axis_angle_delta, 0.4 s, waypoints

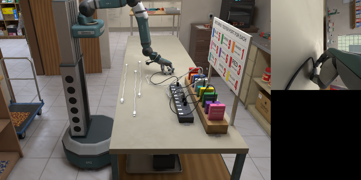R 645 -157 1, 33 -57 -75, 89 45 5, 0, tips 17 35 106, 19 56 108, 7 44 67. Base. Camera 419 -1654 639, -2 89 -45, 100 1 -1

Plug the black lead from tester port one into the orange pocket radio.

position: 0.1 -0.4 2.1; rotation: 0.47 -0.60 -0.65 0.8; gripper: 0.0; thumb: 0.0 0.2 0.0; index: 0.1 -0.3 -0.2; middle: 0.0 0.0 0.0
base: 0.0 0.0 0.0
